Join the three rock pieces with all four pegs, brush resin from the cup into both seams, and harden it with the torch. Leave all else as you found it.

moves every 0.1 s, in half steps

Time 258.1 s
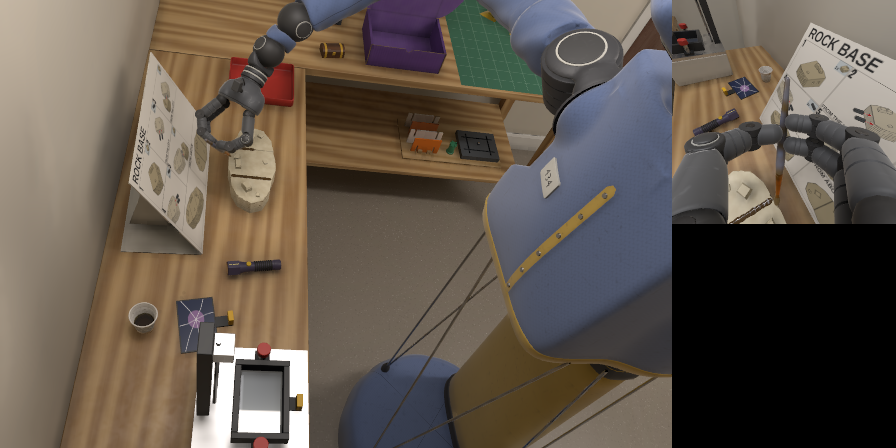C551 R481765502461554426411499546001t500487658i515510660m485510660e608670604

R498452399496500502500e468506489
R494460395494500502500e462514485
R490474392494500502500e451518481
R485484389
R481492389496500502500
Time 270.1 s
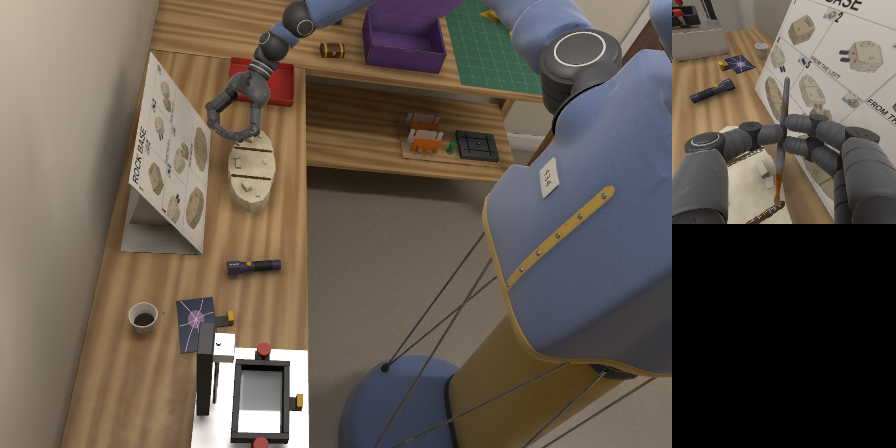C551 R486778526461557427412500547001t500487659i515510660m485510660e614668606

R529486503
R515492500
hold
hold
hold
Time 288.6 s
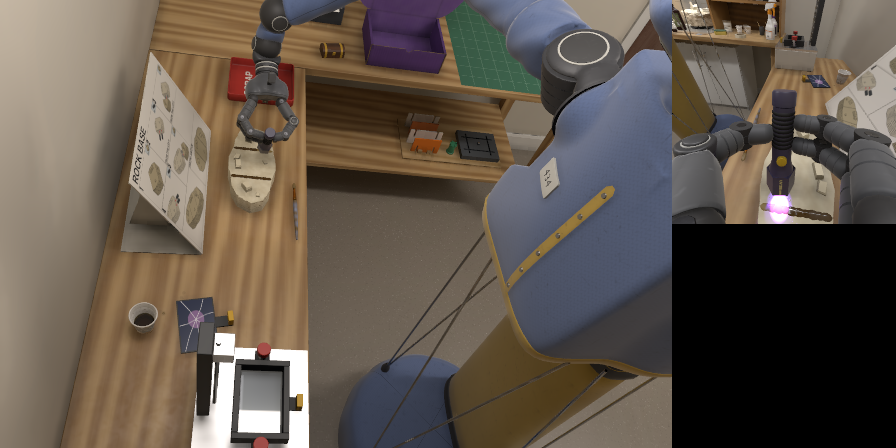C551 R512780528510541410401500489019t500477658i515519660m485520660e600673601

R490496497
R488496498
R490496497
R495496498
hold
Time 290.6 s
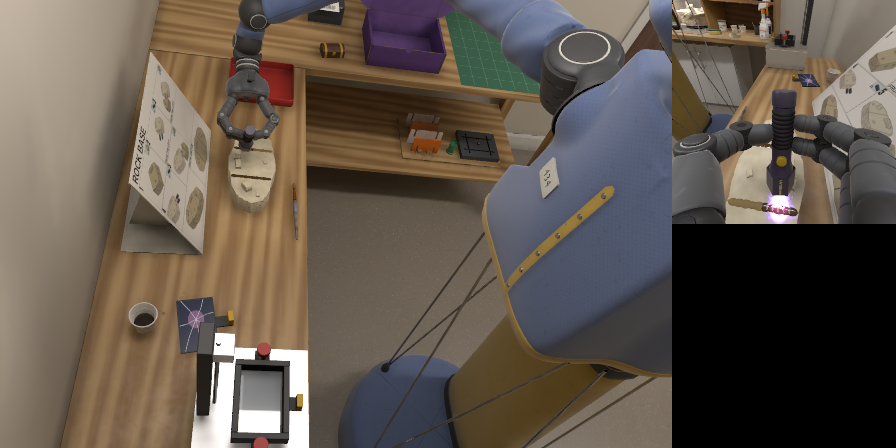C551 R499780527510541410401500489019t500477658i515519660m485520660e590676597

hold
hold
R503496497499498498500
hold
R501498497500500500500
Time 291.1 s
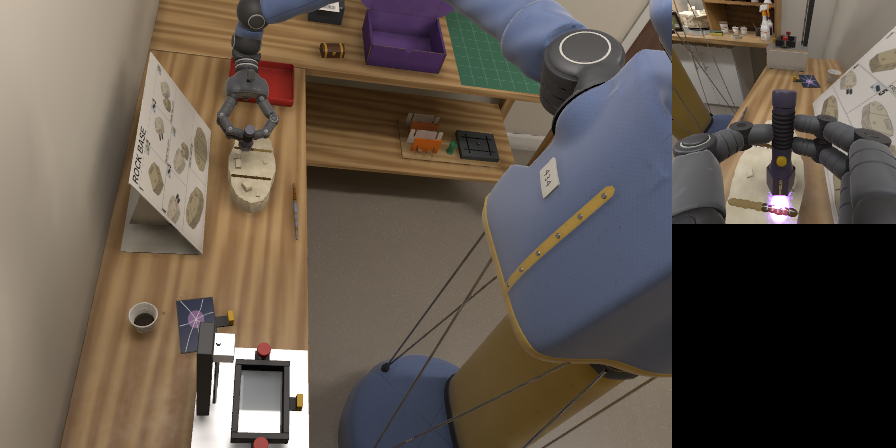C551 R499779528511541409401500488019t500477658i515519660m485520660e588676596

hold
hold
hold
hold
hold
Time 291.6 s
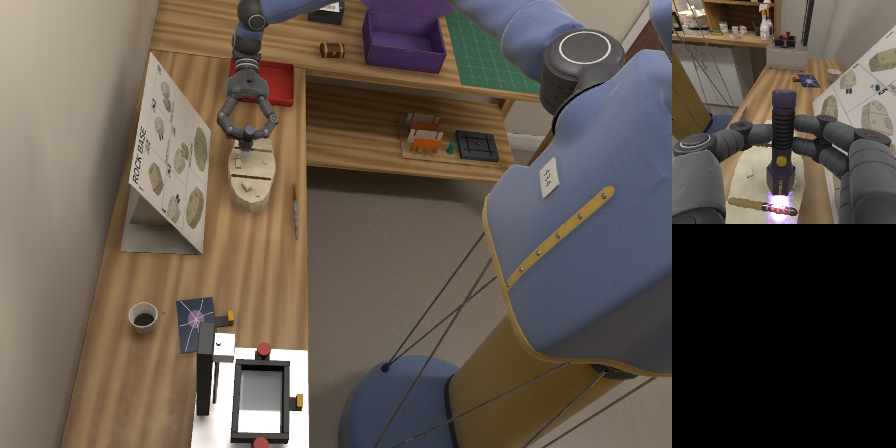C551 R499780528511541409401500488019t500477658i515519660m485520660e589676596

hold
hold
hold
hold
hold
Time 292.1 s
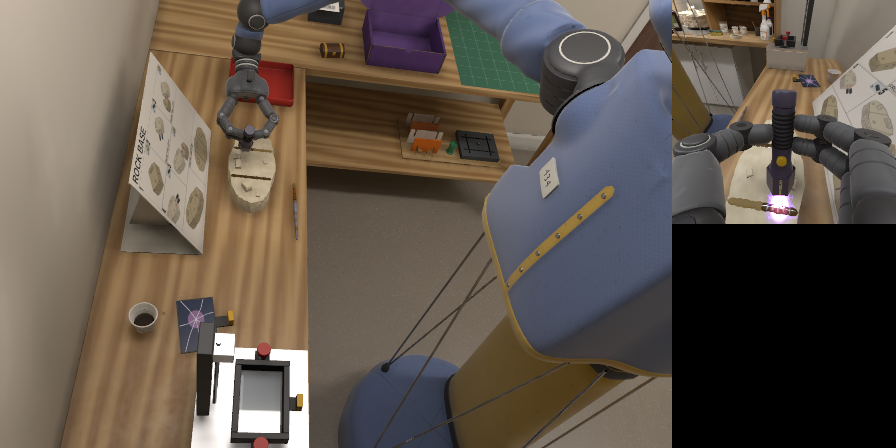C551 R499780528511541409401500488019t500477658i515519660m485520660e589676596

hold
hold
hold
hold
hold
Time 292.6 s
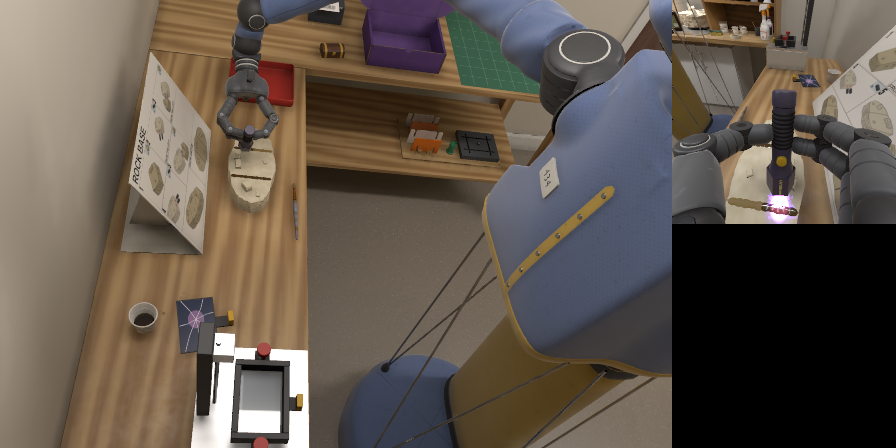C551 R499780528511541409401500488019t500477658i515519660m485520660e589676596

hold
hold
hold
hold
hold
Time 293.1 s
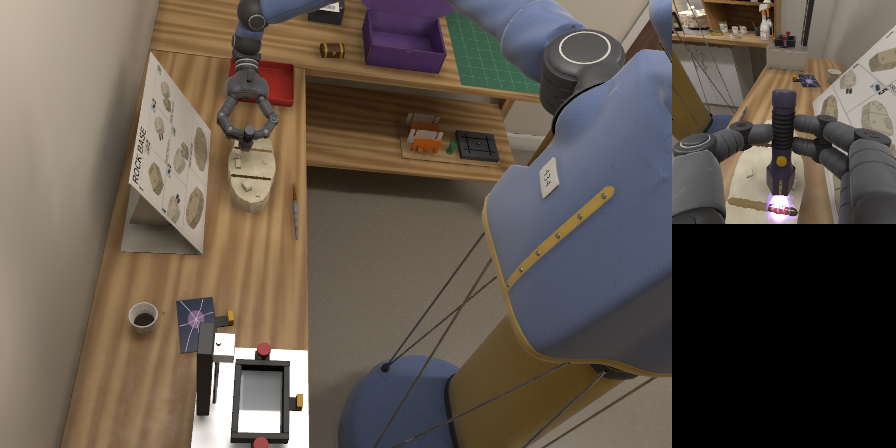C551 R499780528511541409401500488019t500477658i515519660m485520660e589676596

hold
Rt500517492m500483490
hold
hold
hold
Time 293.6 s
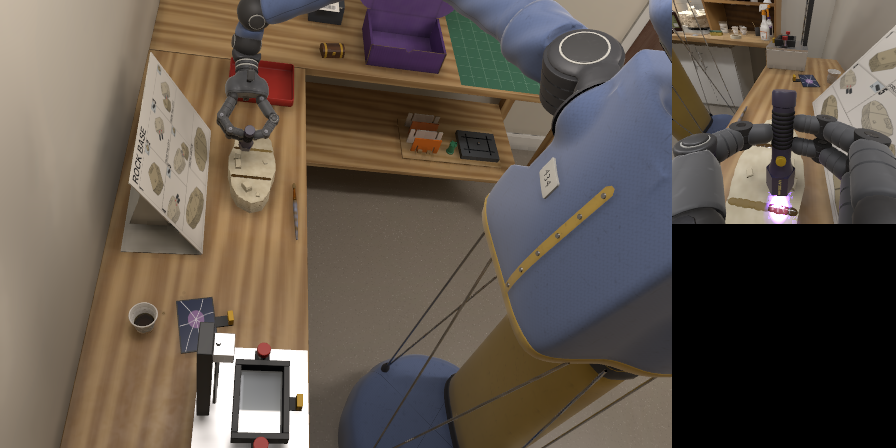C551 R499780528511541409401500488020t500477659i515519659m485519659e589676596

hold
hold
hold
hold
R499496498
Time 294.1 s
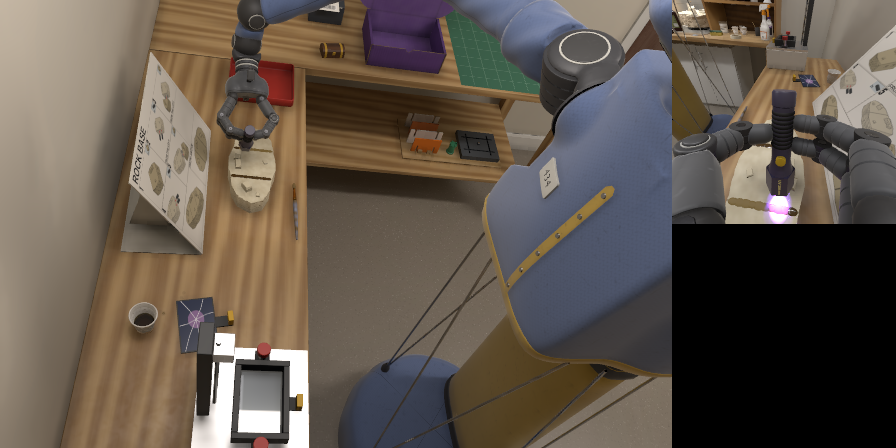C551 R499780528511541409401500488020t500477659i515519659m485519659e589676596

R495496498
hold
hold
hold
hold
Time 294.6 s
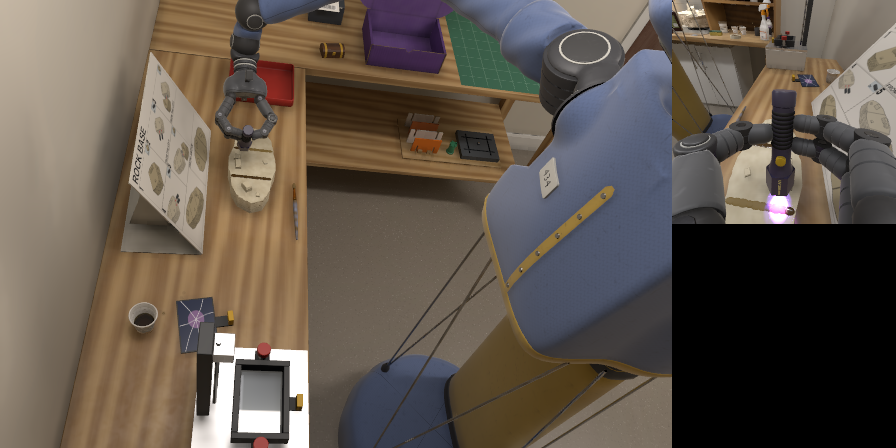C551 R498780528511541409401500488020t500477659i515519659m485519659e588676596

hold
R494496496
R488496496
hold
R499496498
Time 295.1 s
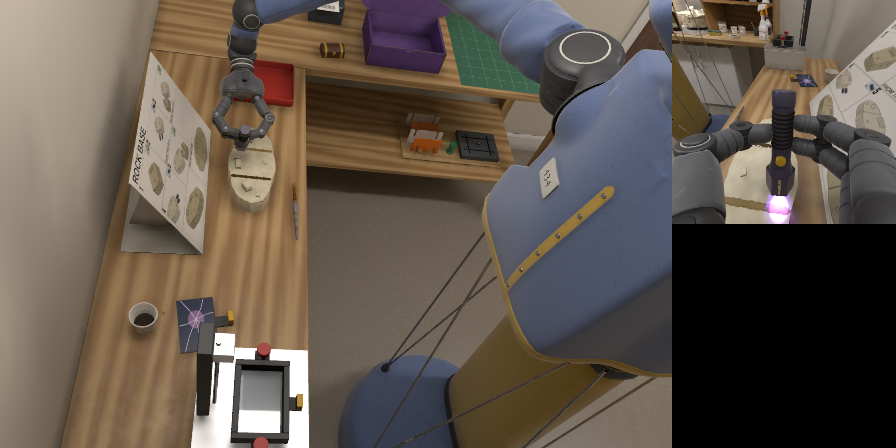C551 R496780528511541409401500488020t500477659i515518659m485519659e586676595

hold
hold
hold
R505496476
R507498454
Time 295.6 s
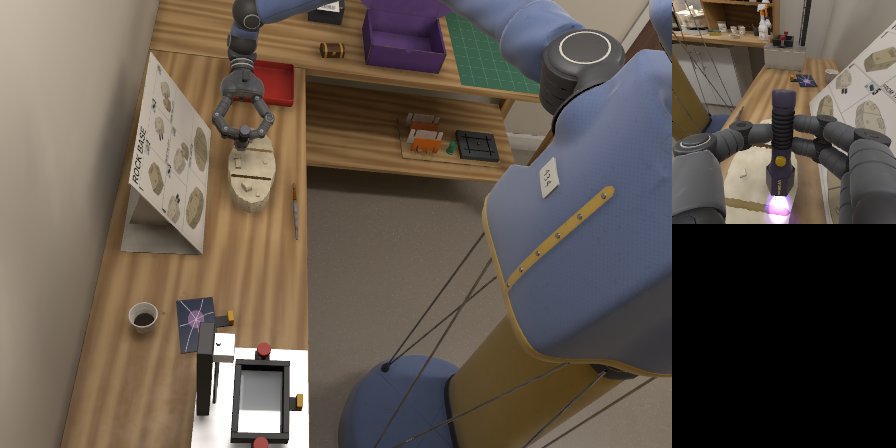C551 R496780526511541409401500488020t500477659i515518659m485519659e587677595

R511498433
R515496420
R513494421e504512500
R511496431e501508497
R507496449
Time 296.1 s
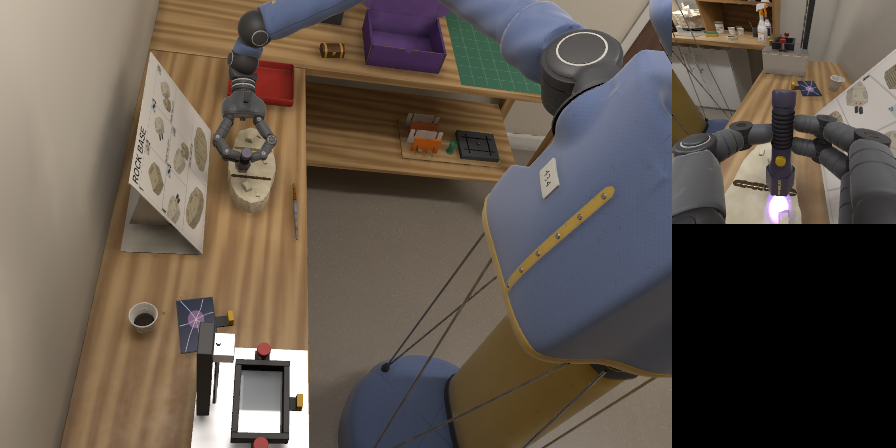C551 R499780507511541410401500488020t500477659i515518659m485519659e589679596

R508496467
R504496483
R504496494t500518490m500484492
hold
hold
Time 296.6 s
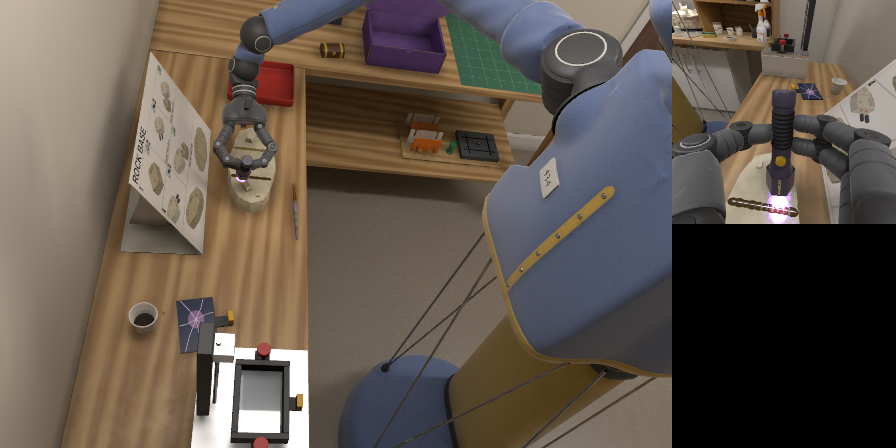C551 R500780503511541409401500488020t500477659i515518659m485519659e590680596

hold
R504498498
hold
hold
hold
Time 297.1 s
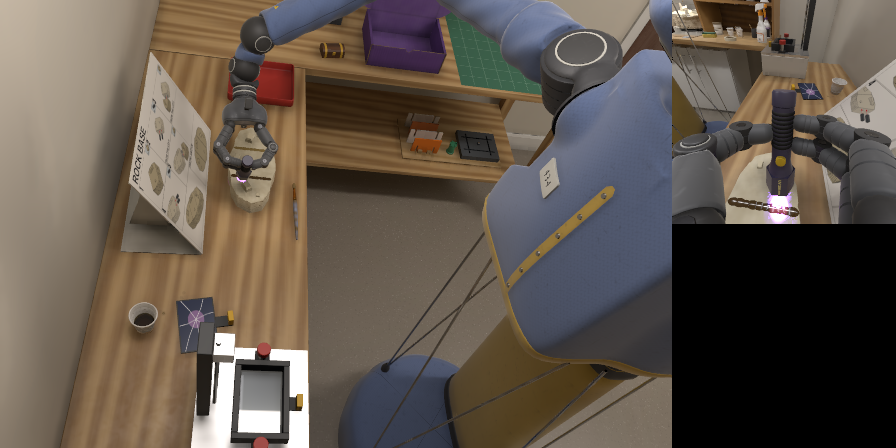C551 R500780503511541409401500488020t500477659i515518659m485519659e590680596

hold
hold
hold
hold
hold
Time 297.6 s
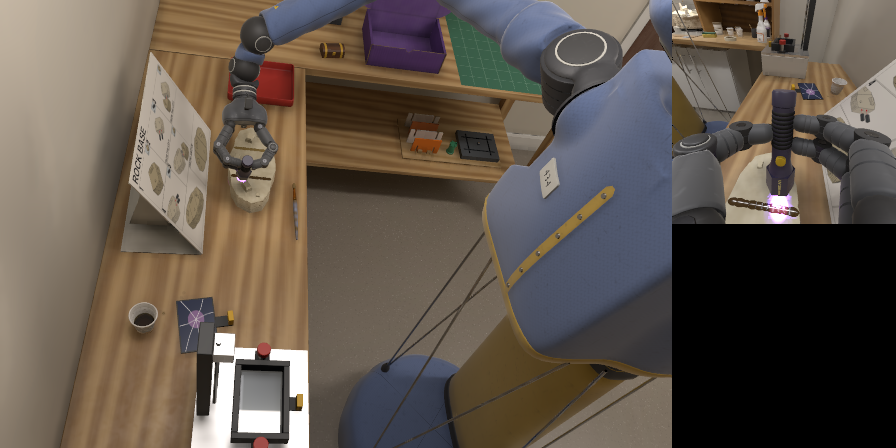C551 R500780503511541409401500488020t500477659i515518659m485519659e590680596

hold
hold
hold
hold
hold
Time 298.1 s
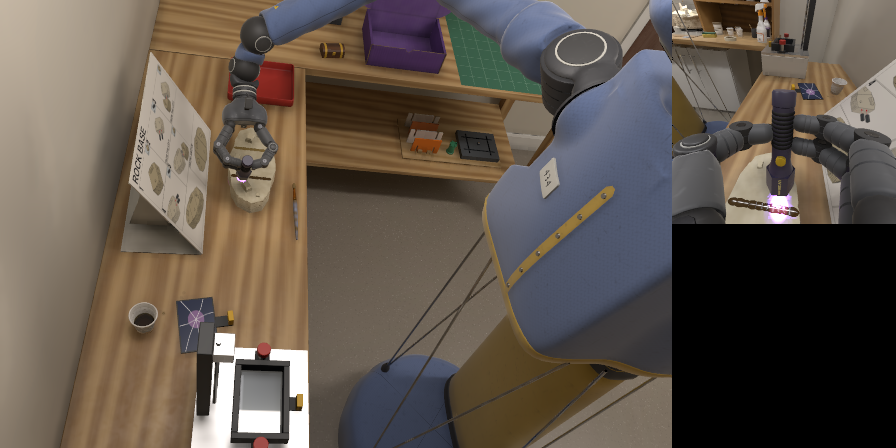C551 R500780503511541409401500488020t500477659i515518659m485519659e590680596

hold
hold
hold
hold
hold
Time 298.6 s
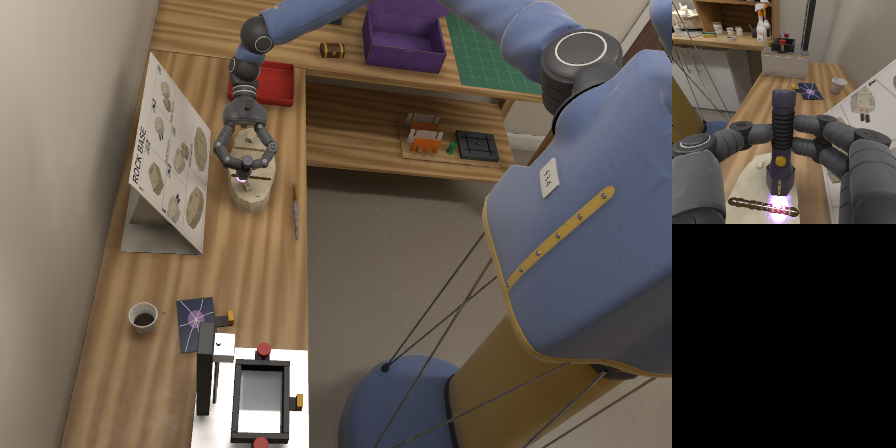C551 R500780503511541409401500488020t500477659i515518659m485519659e590680596

hold
hold
hold
hold
hold
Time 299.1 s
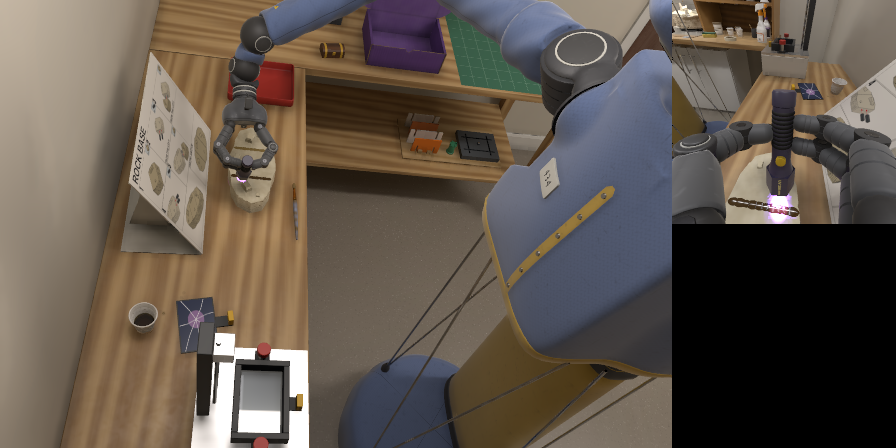C551 R500780503511541409401500488020t500477659i515518659m485519659e590680596

hold
hold
hold
hold
hold
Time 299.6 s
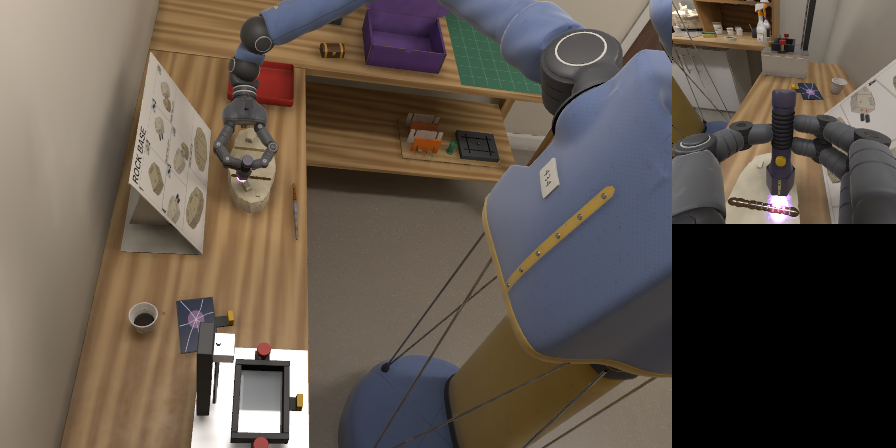C551 R500780503511541409401500488020t500477659i515518659m485519659e590680596

hold
hold
hold
hold
hold
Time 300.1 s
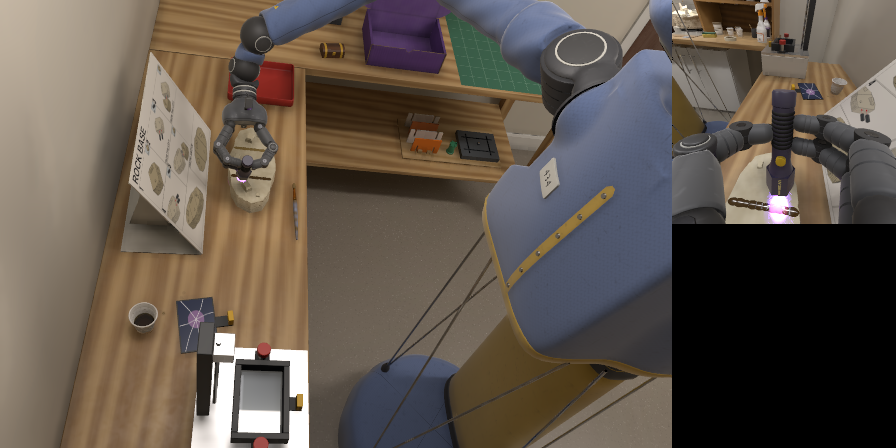C551 R500780503511541409401500488020t500477659i515518659m485519659e590680596

hold
hold
R501496497
hold
R501496497
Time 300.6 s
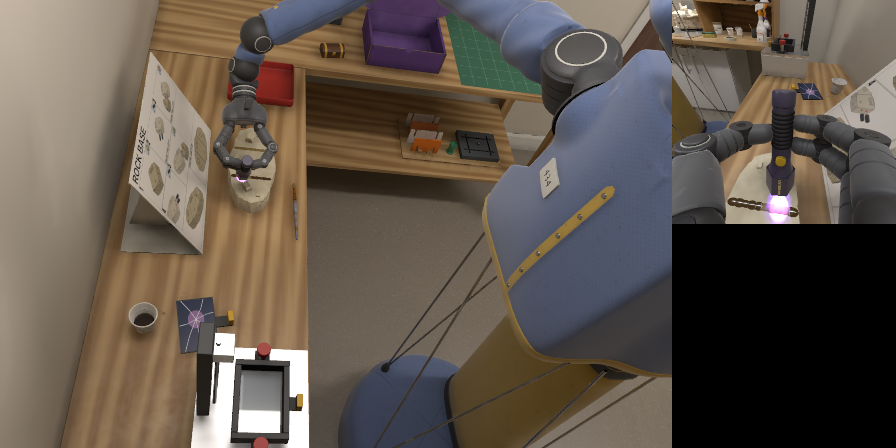C551 R500780503511541409401500488020t500477659i515518659m485519659e590680596

hold
hold
hold
hold
R492496497
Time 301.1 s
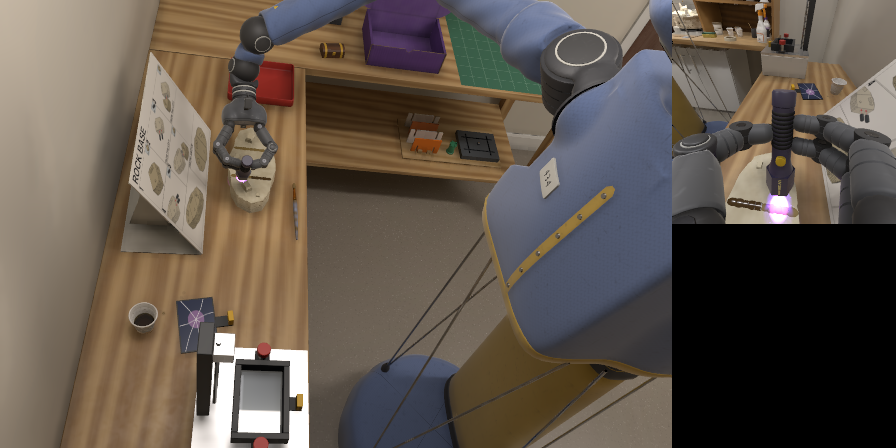C551 R500780503511541409401500488020t500477659i515518659m485519659e590680596

R482496499
R486496497
hold
R503496497
Rt500519489i500485492m500485493
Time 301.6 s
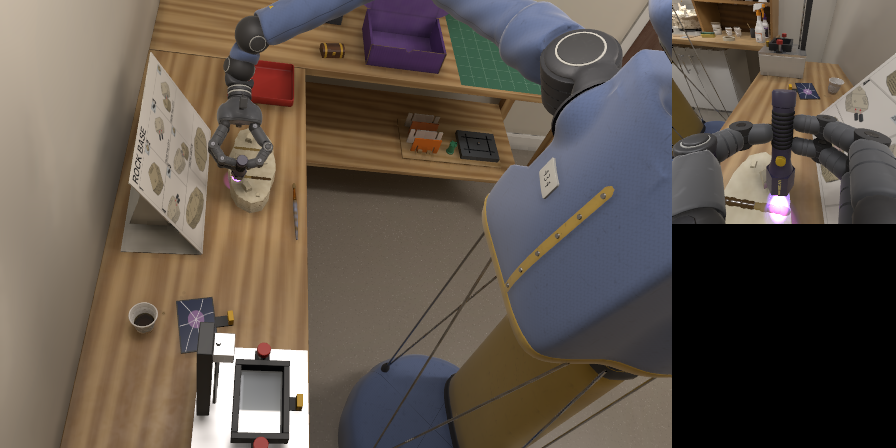C551 R497780502511541409401500488020t500477659i515518659m485519659e587681595

hold
hold
R523496497
R545496499
R559496502
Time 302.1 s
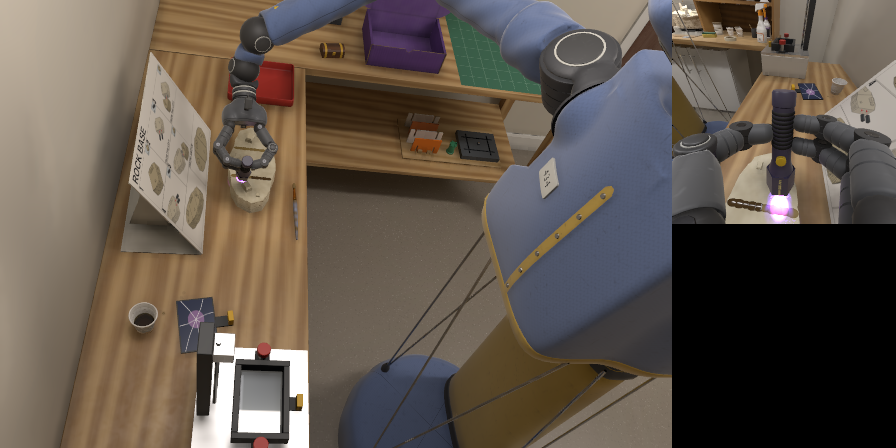C551 R501780502511541409401500488020t500477659i515519659m485519660e591680596

R563496500
R552496500
R536498498
R517498500
hold
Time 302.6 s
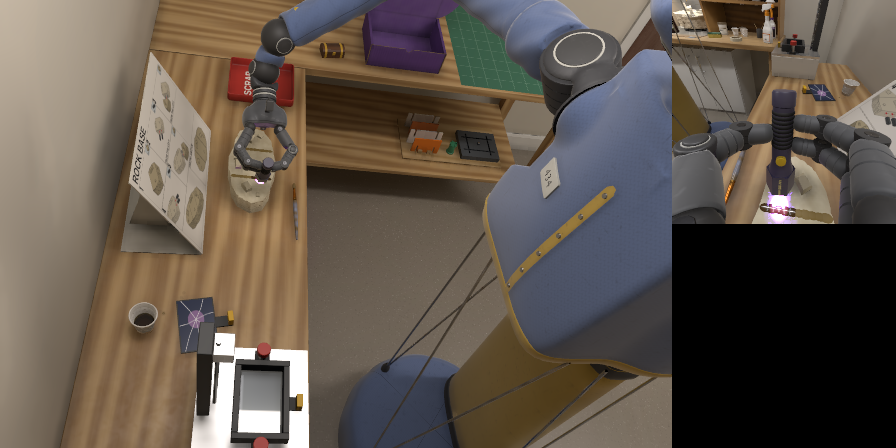C551 R512780503511541409401500488020t500477659i515519659m485519660e599678600

hold
R503496497
hold
hold
hold
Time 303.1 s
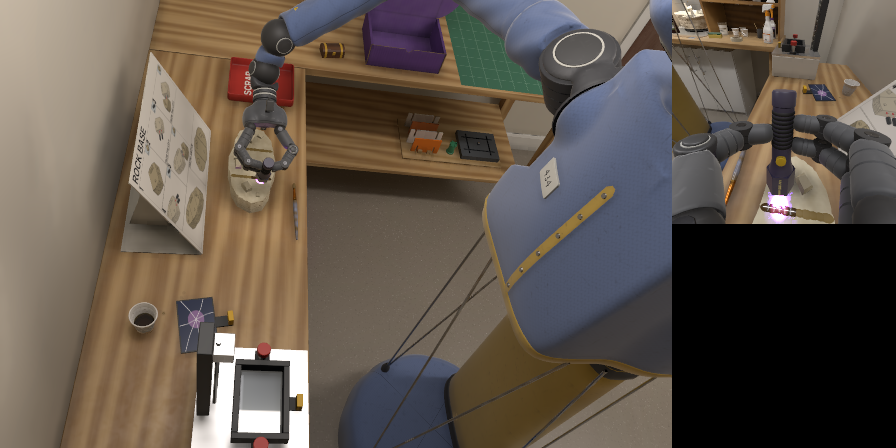C551 R513780503511541409401500488020t500477659i515519659m485519660e599678600

hold
R501496497
hold
hold
hold
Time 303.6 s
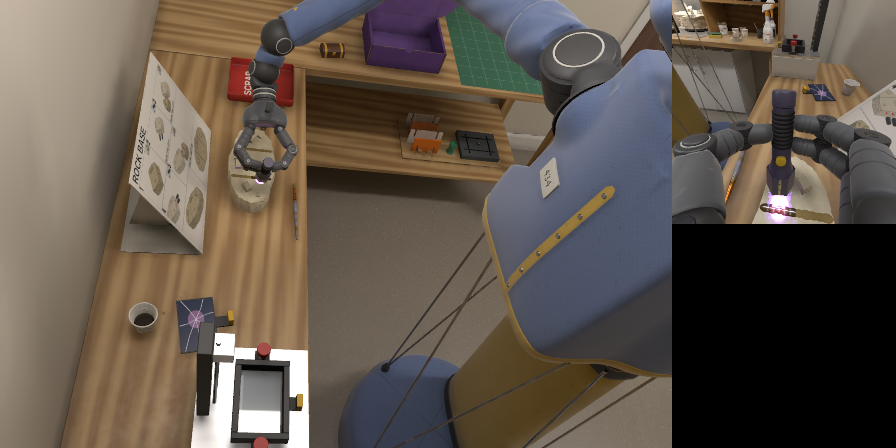C551 R512780503511541409401500488020t500477659i515519659m485519660e599678600

hold
hold
hold
hold
hold
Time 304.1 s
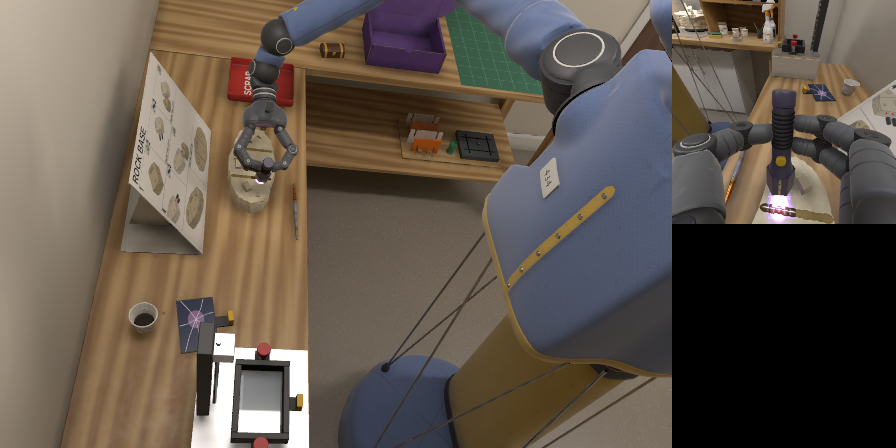C551 R512780503511541409401500488020t500477659i515519659m485519660e599678600

hold
hold
hold
hold
hold
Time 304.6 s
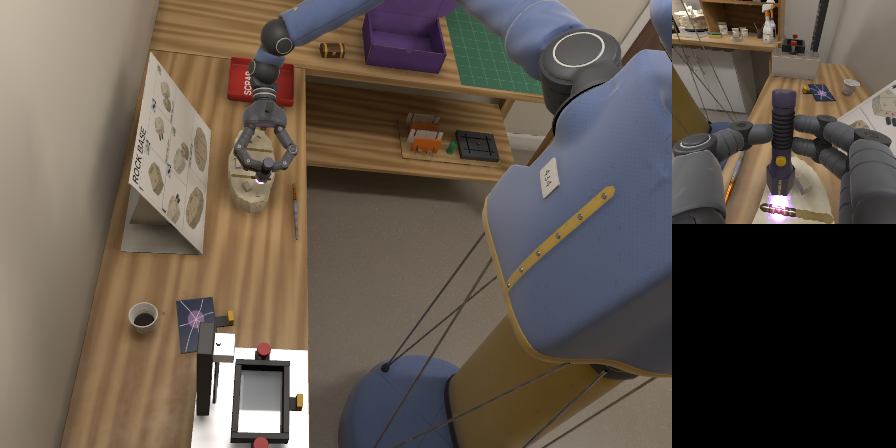C551 R512780503511541409401500488020t500477659i515519659m485519660e599678600

hold
hold
hold
hold
hold
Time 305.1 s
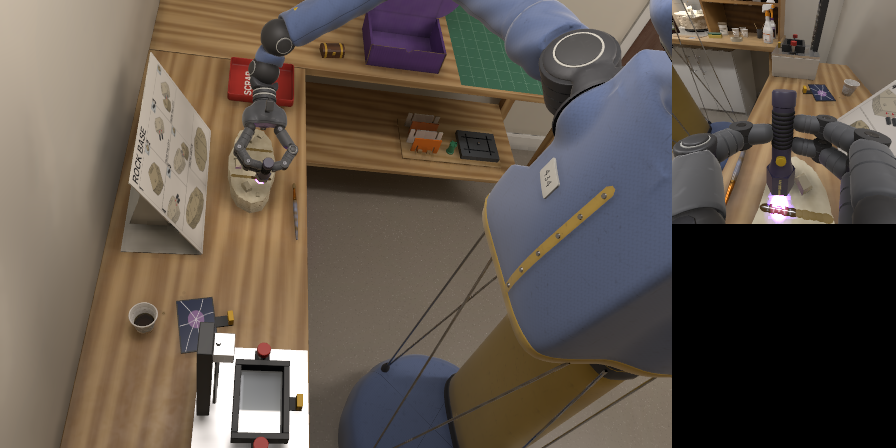C551 R512780503511541409401500488020t500477659i515519659m485519660e599678600

hold
hold
hold
hold
hold
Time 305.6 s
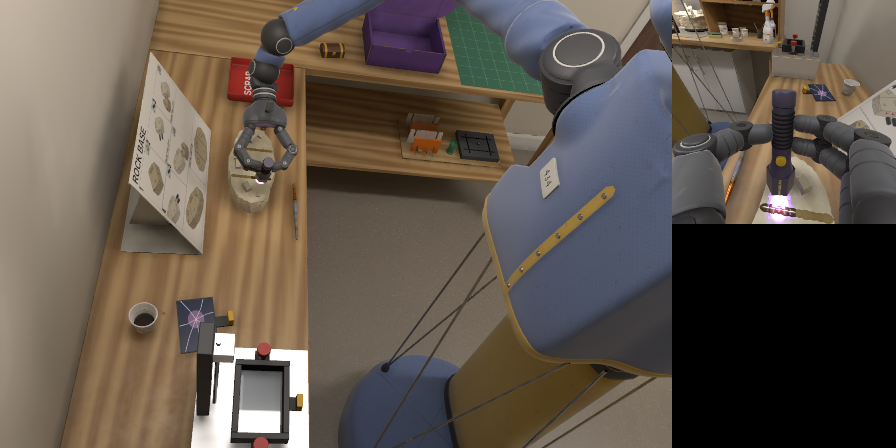C551 R512780503511541409401500488020t500477659i515519659m485519660e599678600

hold
hold
hold
hold
hold
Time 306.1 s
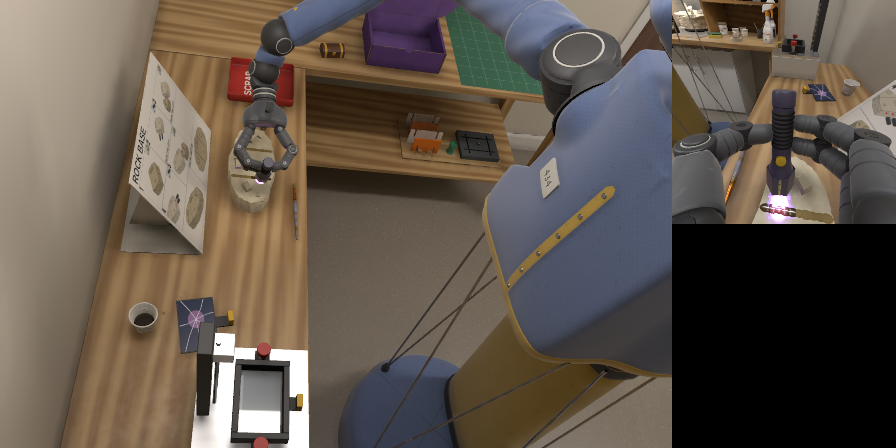C551 R512780503511541409401500488020t500477659i515519659m485519660e599678600

hold
hold
hold
hold
hold
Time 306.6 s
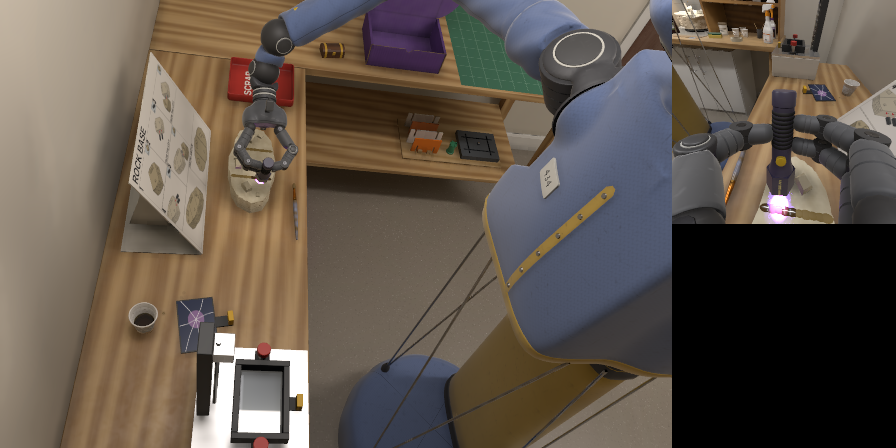C551 R512780503511541409401500488020t500477659i515519659m485519660e599678600

hold
hold
hold
hold
Rt500519488i500485493
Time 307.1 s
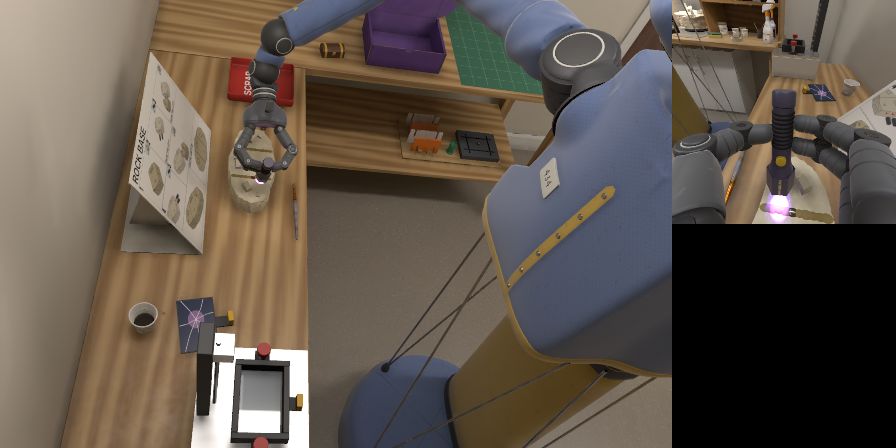C551 R512780503511541409401500488020t500477659i515519659m485519660e599678600

hold
hold
R503490490505496507500
R503486481511492515500
R504496468518484527500
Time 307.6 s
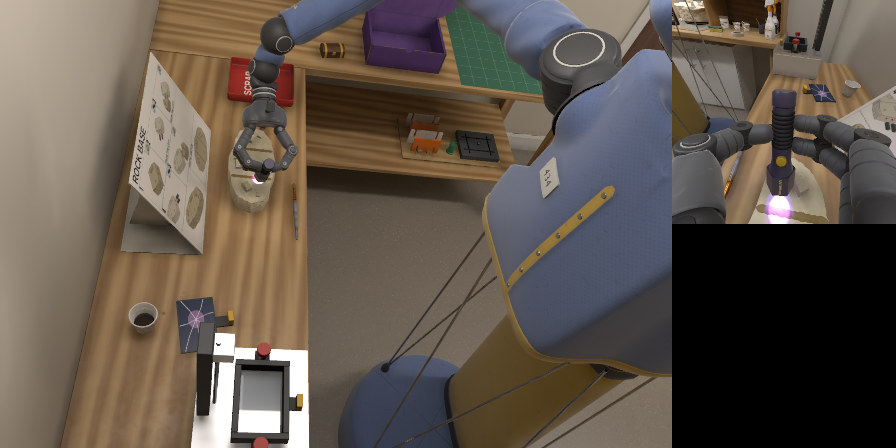C551 R512779501511545411401495485019t500477658i515519660m485519660e599677600

R505510455524476538500
R505516448528472543500e470490491
R503516449528472543500e468490489
R506518450530470542500
R507520449529468540500
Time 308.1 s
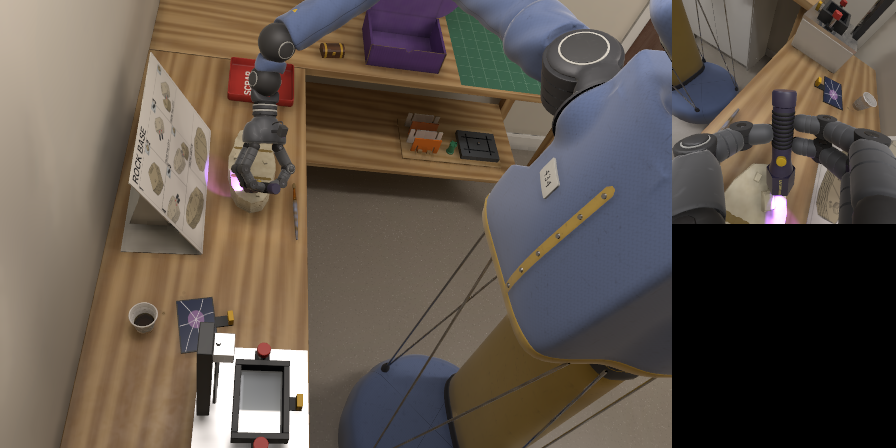C551 R513785489510568428416467457019t500477658i515519660m485519660e593674598

R504518446530464537500
R505518448531462533500
R506516446530462531500
R507518448531460528500
R507520448532458526500e423506454
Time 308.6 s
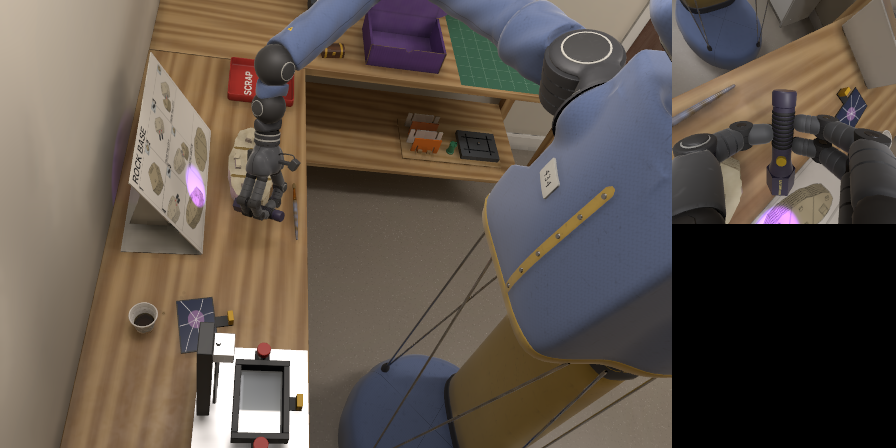C551 R514791476507588452450462423019t500477658i515519660m485519660e578677590

R506520446531456524500e415506444
R505520444532454519500e406506433
R506520446533454517500
R505520444532454515500
R506522446533454512500
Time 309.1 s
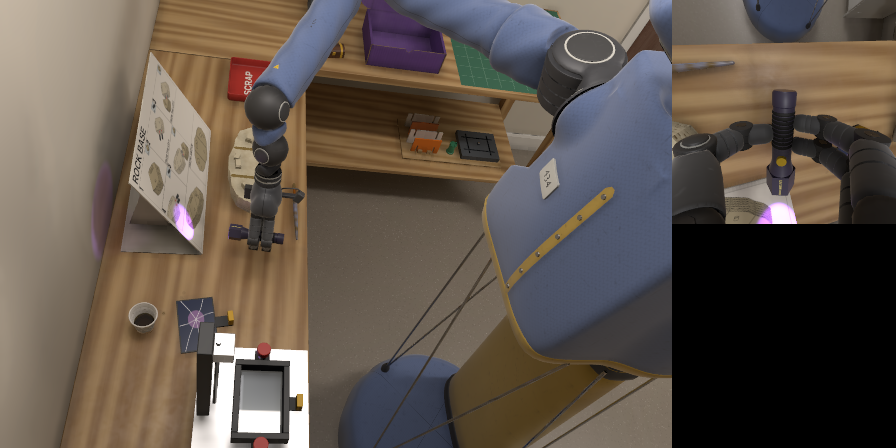C551 R515798463504598481494481402019t500477658i515519660m485520660e552679571

R506532450531456511500
R506544456525462509500
R506554474517478504500e455526436
R505556491507494501500e483526470
R504546500
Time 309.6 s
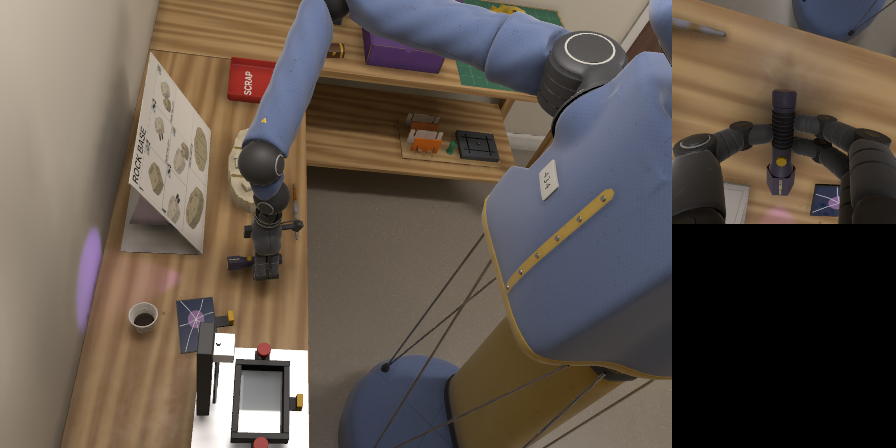C551 R515811455500600500521500402019t500477658i515519660m485520660e536685551

R504530498t500514492i500488494m500488494
R503512497t500505498i500496499m500496499
Rt500499500i500501500m500501500
Rt500498500i500502500m500502500
R502500499t500497500i500503500m500503500
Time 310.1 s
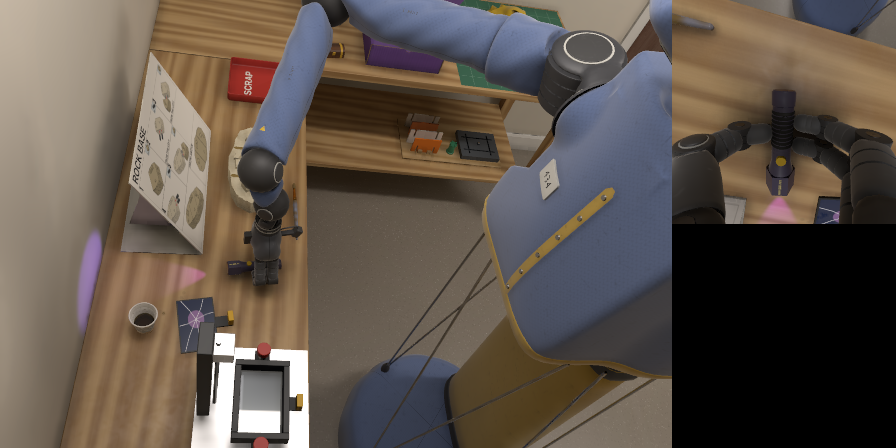C551 R515815455500600500521500402023t500475659i515520660m485521660e536687550

Rt500497500i500504500m500504500
Rt500489502i500513500m500512500
Rt500491501i500511500m500510500
Rt500495500i500508500
hold
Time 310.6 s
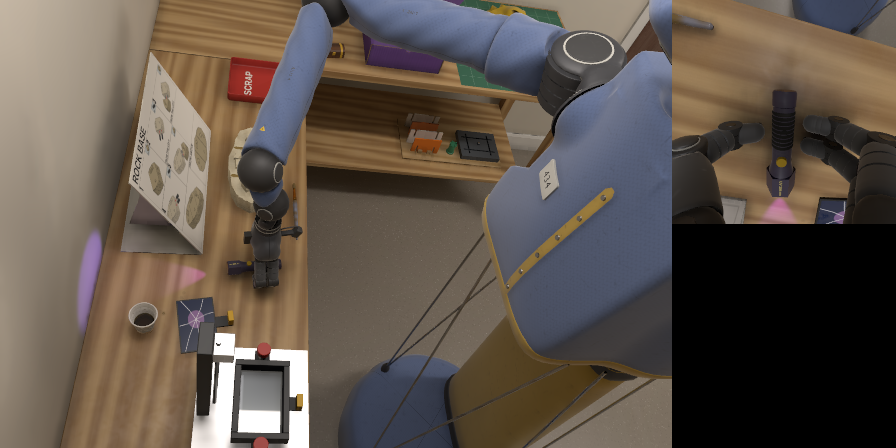C551 R515816455500600500521500402044t500465659i515532660m485532660e536687550

R501494497
R501480497
R502466499
R502456499
R501454497
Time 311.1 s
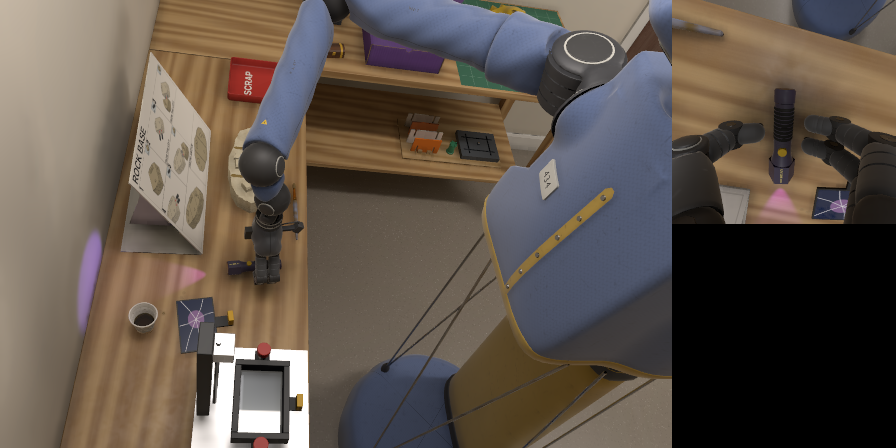C551 R515810455500600500521500402044t500466659i515533660m485533660e537684552

R501462497
R504474498
R502486499
hold
hold
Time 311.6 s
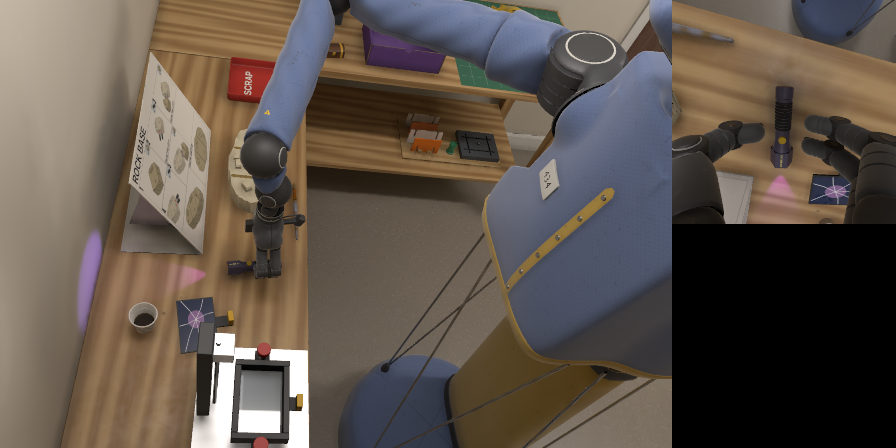C551 R515804455500600500521500402044t500466659i515533660m485533660e536682552

hold
R493502477
R483508457500498500500e477508464
R480514452e472506457
R483516457501498502500e479512463
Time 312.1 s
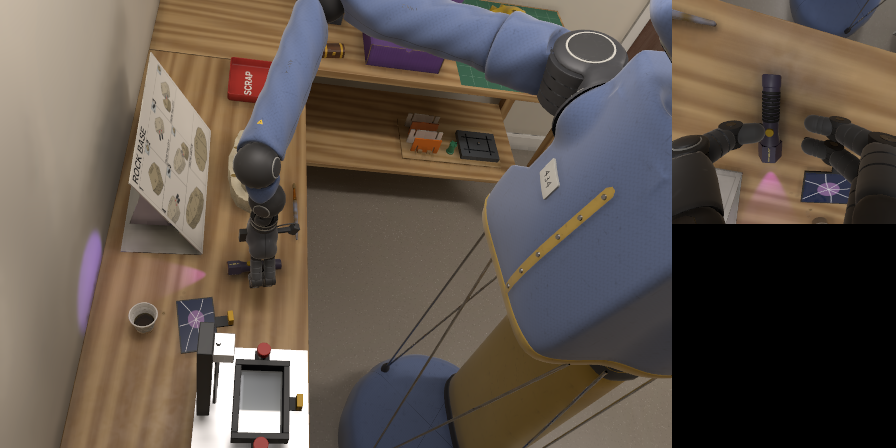C551 R512807448500600500521500402044t500466659i515533660m485533660e532683546

R492516475
R499514492
R502510499
hold
hold
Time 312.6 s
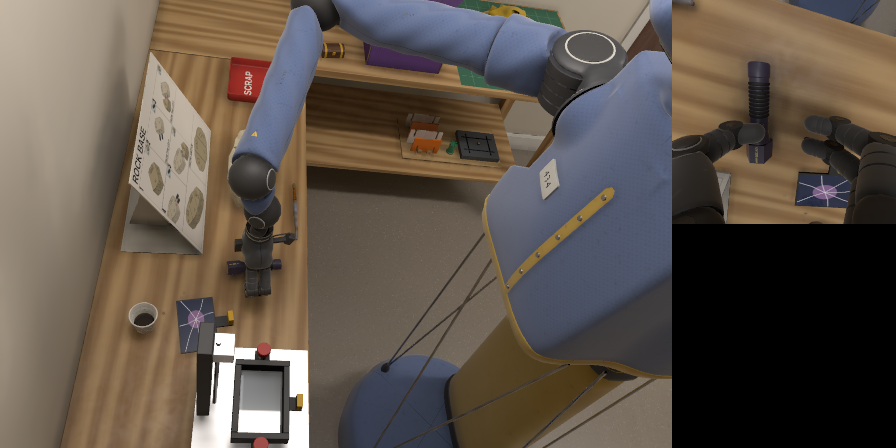C551 R510810445500600500522501402044t500466658i515533660m485533660e530685542

R504484500t500497501i500503502m500503502
R506464504t500492509i500507508m500507508
R511444517t500490510i500507508m500507508e507456527
R516432528t500494507i500505506m500505506e505426533
R520428533t500497503e512428540
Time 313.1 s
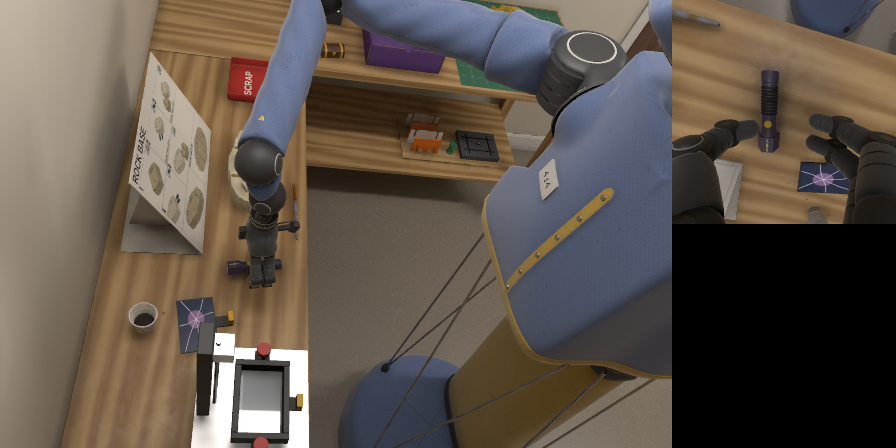C551 R512800449499600500522500402061t500457668i515540668m485540668e531676547

R519434531t500501500e513436531
R514448524t500499500e508440520
R509466516t500502498e506456515
R505482507t500501499
hold
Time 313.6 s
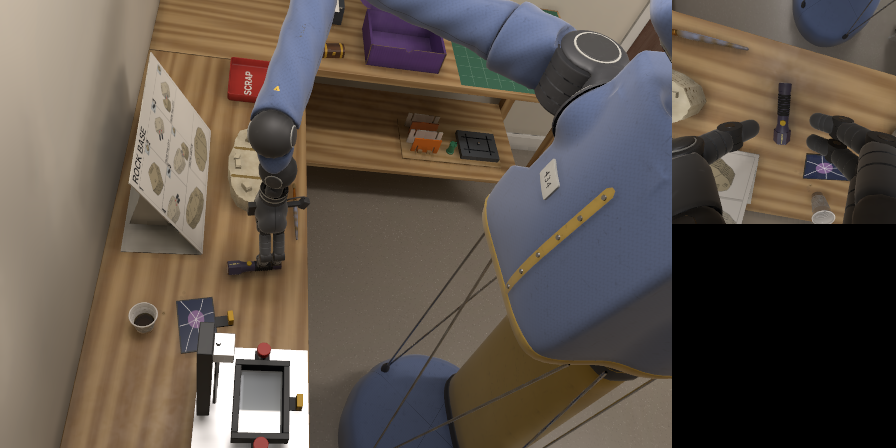C551 R516789455499600500522500402060t500458668i515541669m485541669e533663552

hold
hold
hold
hold
hold
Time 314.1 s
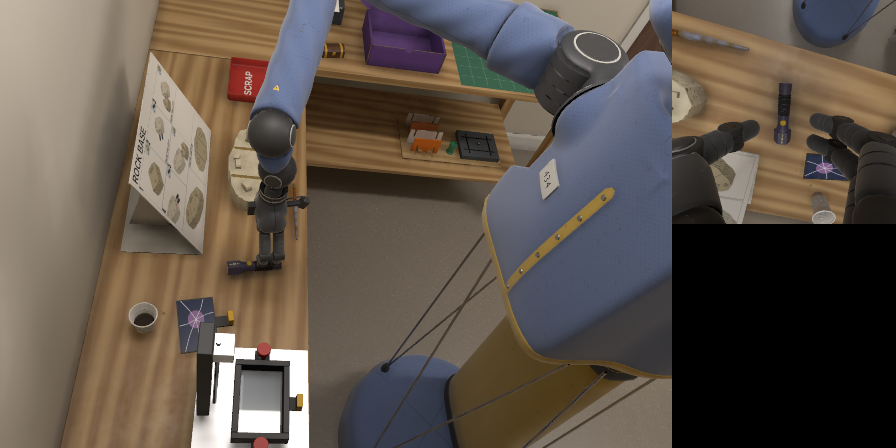C551 R515788455500600500522500402060t500458668i515541669m485541669e533663552

hold
hold
hold
hold
hold
